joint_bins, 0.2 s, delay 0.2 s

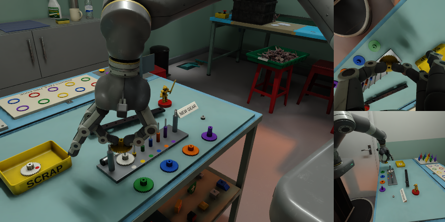R joints 33 60 85 118 -90 80 2, 482 241 130, 5 8 -100, 56 82 9, 8, tips 0 -17 157, 30 99 175, 0 14 159, -30 96 175. Torso joints 733. Base. Camera 34 471 493, 68 -55 -49, -62 -79 3

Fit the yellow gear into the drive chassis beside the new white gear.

134 129 121 123 122 126 178 0 128 128 128 128 127 128 128 129 128 128 128 128 129 128 128 128
